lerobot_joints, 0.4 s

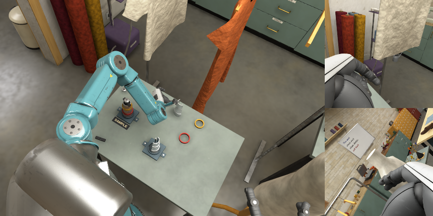R joints 97 44 -39 127 -123 81 -32, 427 -103 744, 46 89 0, 88 -46 -15, 96, tips 15 -12 123, 21 106 124, 4 106 125. L joints 87 62 -130 107 24 -87 -160, 440 503 175, 69 26 -68, 35 -94 0, 45, tips 15 -6 124, 15 -88 125, 6 -44 74. Torso joints 470. Base. Camera 149 -106 1247, 20 45 -87, 96 -27 8
{"right_j1.pos": 96.8, "right_j2.pos": 44.2, "right_j3.pos": -39.5, "right_j4.pos": 127.5, "right_j5.pos": -123.4, "right_j6.pos": 80.6, "right_j7.pos": -31.8, "right_grip.pos": 100, "right_thumb_x.pos": 15.0, "right_thumb_y.pos": -12.0, "right_thumb_z.pos": 123.1, "right_index_x.pos": 21.2, "right_index_y.pos": 105.6, "right_index_z.pos": 124.3, "right_middle_x.pos": 4.0, "right_middle_y.pos": 106.3, "right_middle_z.pos": 125.3, "left_j1.pos": 87.0, "left_j2.pos": 62.1, "left_j3.pos": -130.4, "left_j4.pos": 107.0, "left_j5.pos": 23.8, "left_j6.pos": -87.1, "left_j7.pos": -160.2, "left_grip.pos": 47, "left_thumb_x.pos": 15.4, "left_thumb_y.pos": -5.5, "left_thumb_z.pos": 124.3, "left_index_x.pos": 15.3, "left_index_y.pos": -87.9, "left_index_z.pos": 125.5, "left_middle_x.pos": 6.1, "left_middle_y.pos": -43.7, "left_middle_z.pos": 74.0, "t1.pos": 470.1, "forward.pos": 0.0, "left.pos": 0.0, "turn_left.pos": 0.0}

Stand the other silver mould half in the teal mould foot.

{"right_j1.pos": 96.9, "right_j2.pos": 44.2, "right_j3.pos": -39.5, "right_j4.pos": 127.5, "right_j5.pos": -123.4, "right_j6.pos": 80.7, "right_j7.pos": -31.8, "right_grip.pos": 100, "right_thumb_x.pos": 15.0, "right_thumb_y.pos": -12.0, "right_thumb_z.pos": 123.1, "right_index_x.pos": 21.2, "right_index_y.pos": 105.6, "right_index_z.pos": 124.3, "right_middle_x.pos": 4.0, "right_middle_y.pos": 106.3, "right_middle_z.pos": 125.3, "left_j1.pos": 83.7, "left_j2.pos": 57.5, "left_j3.pos": -131.5, "left_j4.pos": 100.3, "left_j5.pos": 13.9, "left_j6.pos": -77.1, "left_j7.pos": -160.5, "left_grip.pos": 47, "left_thumb_x.pos": 15.4, "left_thumb_y.pos": -6.1, "left_thumb_z.pos": 124.3, "left_index_x.pos": 15.3, "left_index_y.pos": -88.1, "left_index_z.pos": 125.4, "left_middle_x.pos": 6.2, "left_middle_y.pos": -43.8, "left_middle_z.pos": 73.9, "t1.pos": 470.0, "forward.pos": 0.0, "left.pos": 0.0, "turn_left.pos": 0.0}
